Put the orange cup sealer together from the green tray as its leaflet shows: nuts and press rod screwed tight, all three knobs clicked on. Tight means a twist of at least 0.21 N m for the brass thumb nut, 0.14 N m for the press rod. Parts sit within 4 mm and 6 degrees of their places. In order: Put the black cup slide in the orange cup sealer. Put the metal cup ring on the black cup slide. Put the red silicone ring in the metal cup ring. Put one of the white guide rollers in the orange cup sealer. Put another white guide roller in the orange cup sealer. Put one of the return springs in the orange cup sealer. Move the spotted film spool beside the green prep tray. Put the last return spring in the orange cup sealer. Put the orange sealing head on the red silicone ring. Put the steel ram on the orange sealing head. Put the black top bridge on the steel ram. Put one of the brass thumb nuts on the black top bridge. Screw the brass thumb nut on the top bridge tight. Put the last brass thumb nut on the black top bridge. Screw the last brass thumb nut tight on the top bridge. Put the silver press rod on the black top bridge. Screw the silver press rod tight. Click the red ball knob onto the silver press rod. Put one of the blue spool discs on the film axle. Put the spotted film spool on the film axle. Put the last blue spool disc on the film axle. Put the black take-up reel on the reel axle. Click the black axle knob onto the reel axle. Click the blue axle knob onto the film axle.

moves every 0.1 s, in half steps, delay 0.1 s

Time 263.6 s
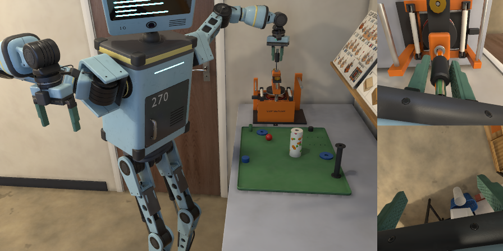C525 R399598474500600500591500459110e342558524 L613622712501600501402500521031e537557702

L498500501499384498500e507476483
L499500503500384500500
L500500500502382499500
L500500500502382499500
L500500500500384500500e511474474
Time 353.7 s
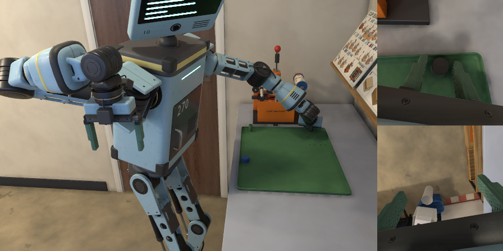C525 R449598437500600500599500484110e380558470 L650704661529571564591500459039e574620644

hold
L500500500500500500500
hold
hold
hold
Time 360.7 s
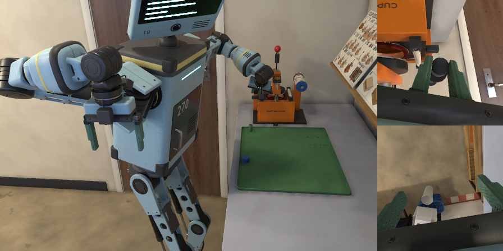C525 R449598437500600500599500484110e380558470 L580660691494568573405474517024e531591698

hold
hold
hold
hold
hold
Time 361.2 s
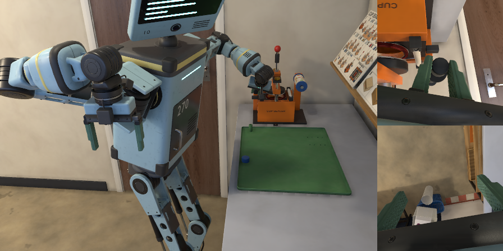C525 R449598437500600500599500484110e380558470 L581660691494568573405474517024e531591698

L501500502
L500500504
L499500507
L500500509
L503500510
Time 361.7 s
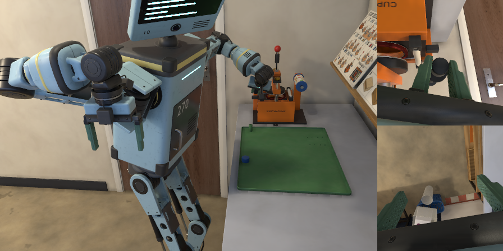C525 R449598437500600500599500484110e380558470 L581660692494568573405474517024e531591698

L504500512
L502500512
L502500512
L501500511
L501500511
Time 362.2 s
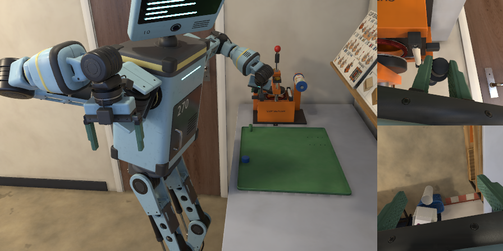C525 R449598437500600500599500484110e380558470 L581660695494568573405474517024e529590698

L501500511
L502500512502500499500
L503500519
L503500523
L505500527
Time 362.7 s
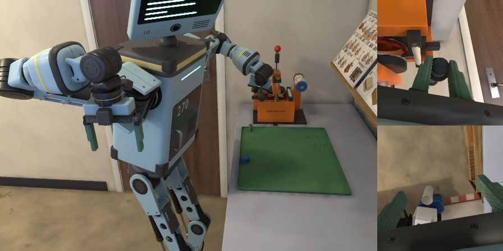C525 R448598436500600500599500484110e380558470 L581660696494569572405474517024e529590699

L504502529
L500502504502500499500
hold
hold
hold
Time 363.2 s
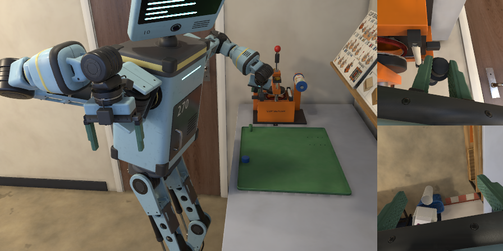C525 R449598437500600500599500484110e380558470 L581660696494569572405474517024e529590699

hold
hold
L499502503
L499500498
L498500496
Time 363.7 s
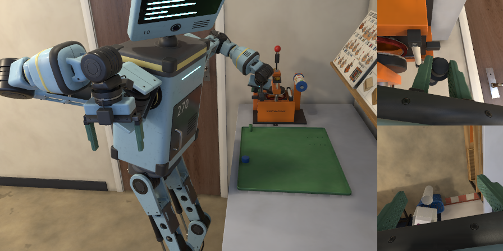C525 R449598436500600500599500484110e380558470 L581660696494569572405474517024e529590699

hold
hold
hold
hold
L500500500
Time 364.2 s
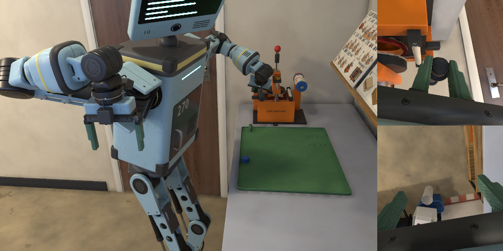C525 R449598437500600500599500484110e380558470 L581660696495569573405475517024e529590699

hold
hold
hold
L499500498500500500511
hold
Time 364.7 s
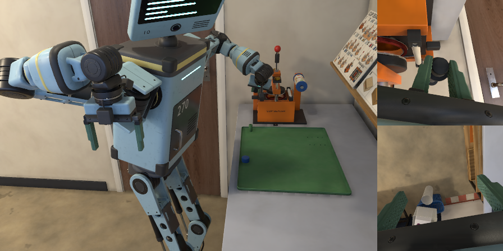C525 R449598437500600500599500484110e380558470 L581660696494569572405474517027e529590699

hold
hold
L502498499
L501488486502500499500
L502478470501500502514
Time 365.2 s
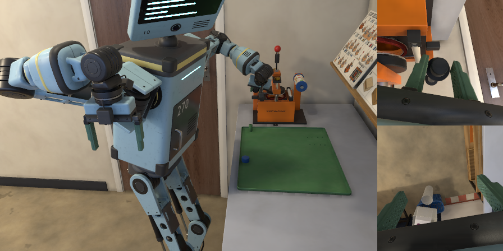C525 R449598437500600500599500484110e380558470 L581660696494569573405474517035e529590699

L500470448498502505500
L499470433494504510500
L497484425488506520500
L495502426483508527500
L492516429479510529500
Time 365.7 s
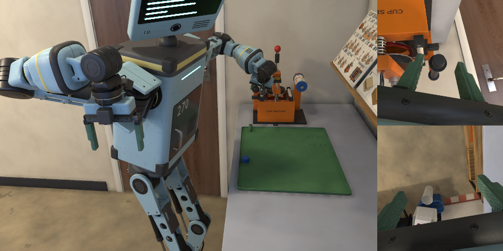C525 R449598436500600500599500484110e380558470 L581654679490572568409465523049e537593695

L491524432479512529500
L490528433478512527500
L490530433475512526500
L490530433475512526500
L490530433477512526500
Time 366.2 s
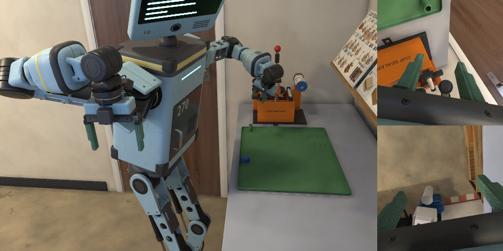C525 R449598437500600500599500484110e380558470 L578660662478580556422451540049e545596690

L490530433475512526500
L490530433475514525500
L490530433474514523500e531512473
L490528433474512523500
L490528433474512523500
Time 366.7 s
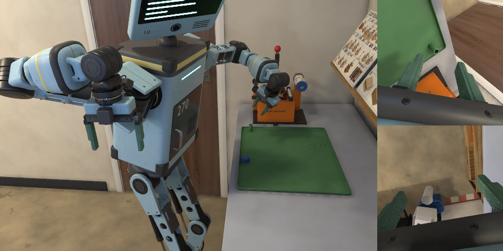C525 R449598437500600500599500484110e380558470 L575668644464584541442446560049e554601683

L488530434473514521500
L490528433470514520500
L491526432470514520500
L490528433472512519500
L490528433471512518500
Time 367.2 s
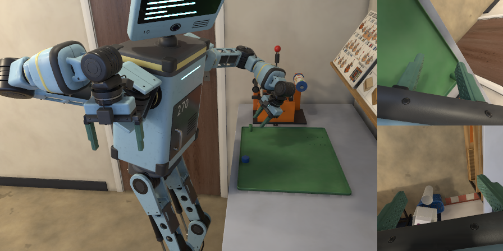C525 R449598437500600500599500484110e380558470 L572676623450583522463456582049e562609673

L490528433469512519500
L490526433468512517500
L488528434470512516500e518524466
L488530434470512516500
L484532439467512515500
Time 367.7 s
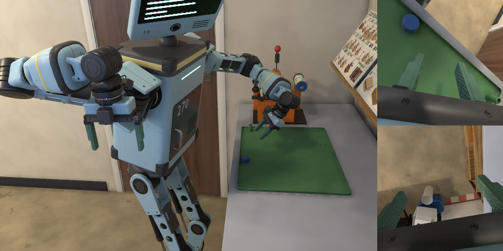C525 R449598437500600500599500484110e380558470 L570683606439579507478474594049e566615665

L478534441466510513500
L468542451473508509500
L460548462481506508500
L464540478489504506500
L475526491496504502500
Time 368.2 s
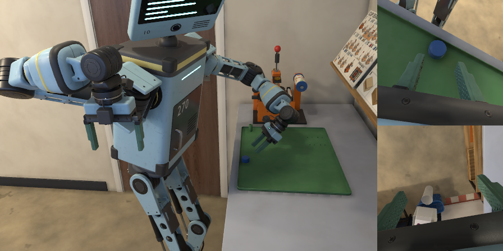C525 R449598437500600500599500484110e380558470 L562694592430571494489497599049e567625657

L487512498
hold
hold
L501500502
hold
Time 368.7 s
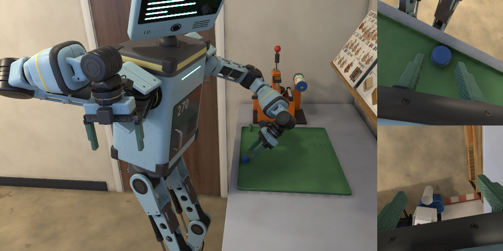C525 R449598437500600500599500484110e380558470 L559698591429571494491499600049e566627656

hold
hold
hold
L498502501
L491510500
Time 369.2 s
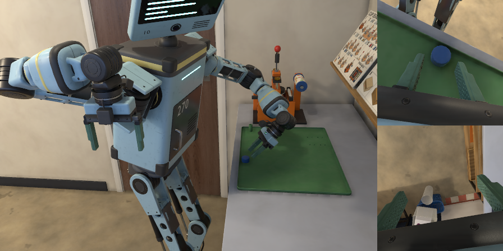C525 R449598437500600500599500484110e380558470 L559698591429571494491499600049e566627657

L480518501497500499500
L473524501
L472528499
L476524497500498500500
L483516498
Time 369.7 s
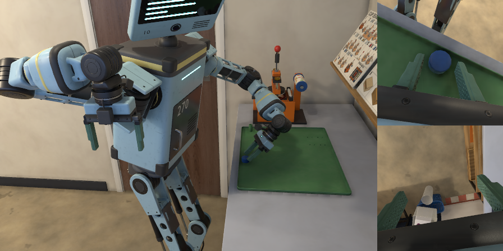C525 R449598437500600500599500484110e380558470 L553703591430571494491500600049e564630657

L493508499
hold
hold
L500500500500500500474
hold
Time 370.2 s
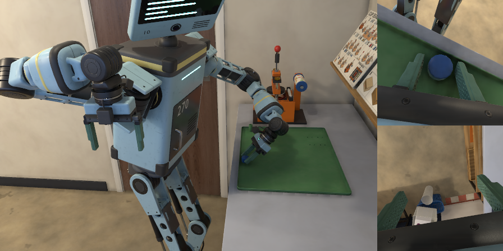C525 R449598437500600500599500484110e380558470 L551705591430571493490500600049e564630657

hold
hold
hold
hold
L500482500
L503462501502500499500
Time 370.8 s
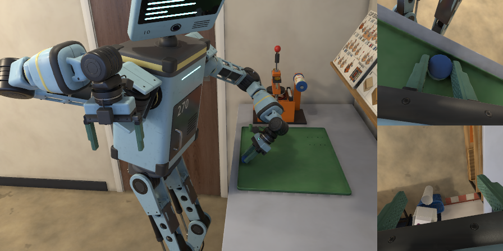C525 R449598437500600500599500484110e380558470 L551705591430571493490500600034e564630657

L516444510509496495500
L532434517519494492500e514456513
L545440526527492491500e517456507
L556452529530490489500e515464503
L562464535531488486500e513470500
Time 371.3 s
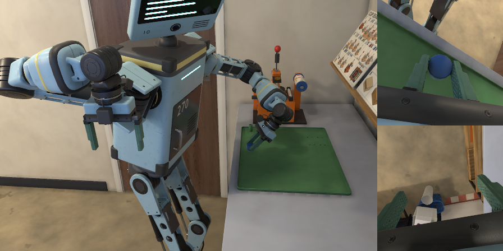C525 R449598437500600500599500484110e380558470 L559690595435576501484486598034e566621661

L567468537532488483500
L570470538532486483500
L569472536532486483500
L569472536531488481500
L569472536531488481500
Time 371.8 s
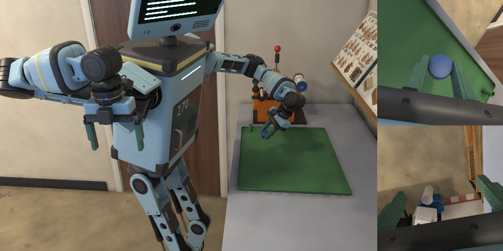C525 R449598437500600500599500484110e380558470 L578681605446583516468462587034e570614660

L570470538530486480500
L568470539530486480500
L568470539529488478500
L568470539527488479500e516468483
L567470542527486479500e516460483
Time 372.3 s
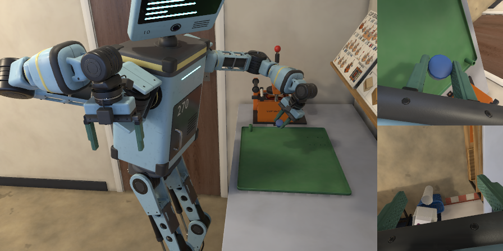C525 R449598437500600500599500484110e380558470 L596672616459585533449448569034e573609657

L567472542526486477500e514460484
L564474545525486475500e511466487
L564472548525488475500e508474489
L563472551526488473500e506482490
L562474553526488473500e504486491
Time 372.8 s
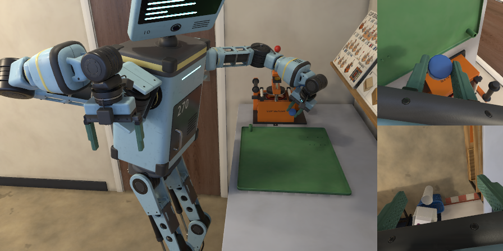C525 R449598437500600500599500484110e381558470 L614665628472582549429447547034e576599653

L558476558525488474500
L554476560522488473500
L550478564521488471500
L547480568523488470500
L542486571521490471500
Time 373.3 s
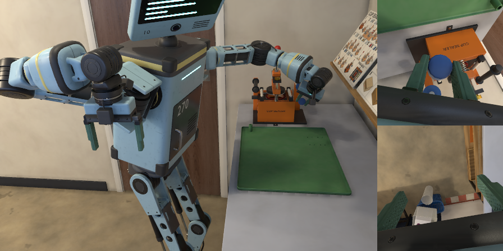C525 R449598437500600500599500484110e380558470 L629658645485576564412460527034e577597652

L536488576520492474500e493494517
L528492592514492479500e489494526
L524496601509496486500e485498531
L519498601e485500531
L515502589e488502524
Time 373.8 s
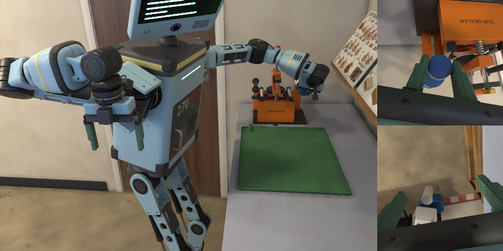C525 R449598437500600500599500484110e380558470 L638656671494568573404475516034e574596659

L509500565e493502517
L506498542
L503500519
hold
hold
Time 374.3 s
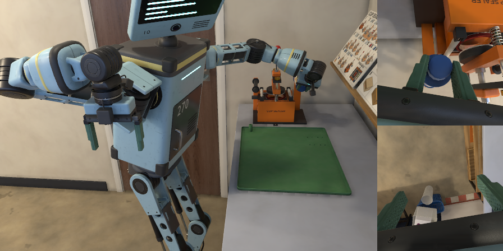C525 R449598437500600500599500484110e380558470 L640656682495568573405475516034e572596661

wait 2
L501500502
L501502502
L500502504
L502502508
L501500511
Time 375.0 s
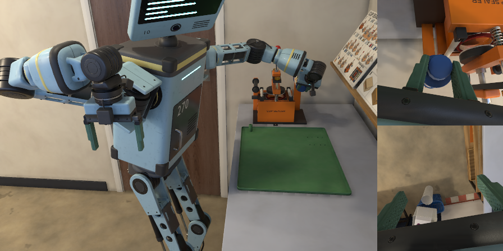C525 R449598437500600500599500484110e380558470 L640656682495568573405475516034e572596661

L501500511
L502500512
L502500512
L501500511
L501500511
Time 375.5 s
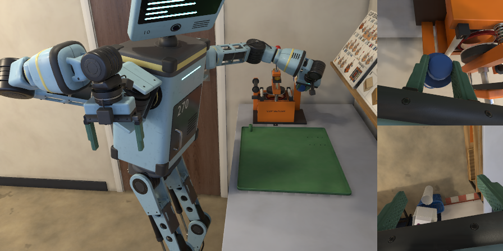C525 R449598437500600500599500484110e380558470 L641656685494568573405475516034e572597662

L502500512
L502500517
L502500521
L502500526
L504500529
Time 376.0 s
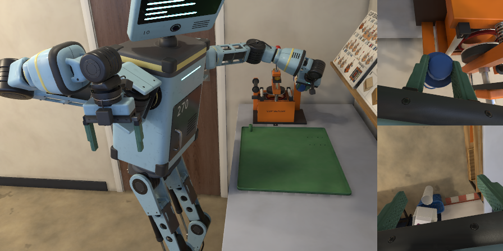C525 R448598436500600500599500484110e380558470 L641656686494569572405475517034e572597662

L501502502500500500500
L501500502502500499500
hold
hold
hold
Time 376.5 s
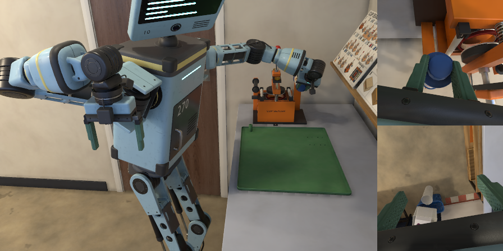C525 R449598437500600500599500484110e381558470 L641656686494569572405475516034e572597662

hold
L498500501504500498500
L498500496
hold
hold
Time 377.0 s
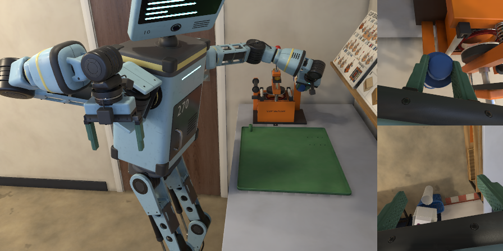C525 R449598437500600500599500484110e380558470 L641656686494568573404475516034e572597662

hold
L499498498
hold
hold
hold
L500500500
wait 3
L500500500500500500511
hold
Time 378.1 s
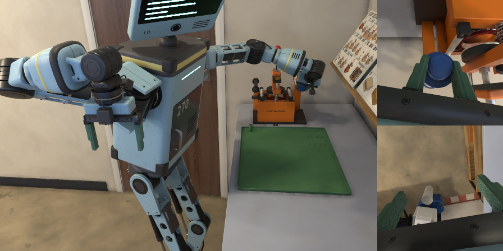C525 R449598437500600500599500484110e380558470 L641656686494568573404475516034e572597662

hold
hold
L500498496
L499490485
L500480470
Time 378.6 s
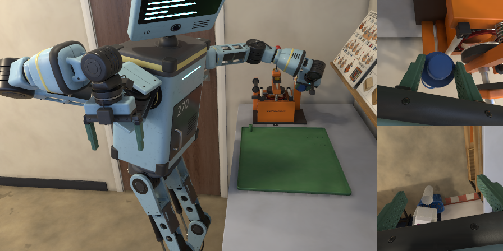C525 R449598437500600500599500484110e380558470 L641656685494568573404475516045e572597662

L500468453
L500460436500500500524
L500456423
L498458420
L498464427
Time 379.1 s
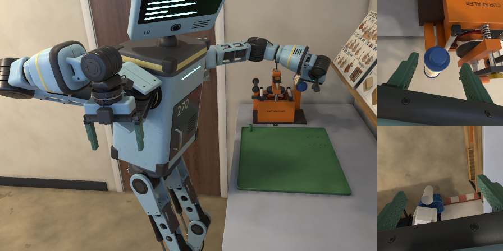C525 R449598437500600500599500484110e380558470 L641646669495568573404475516069e574593659

L499472437e515484472
L497480456
L499488471
hold
L501498497
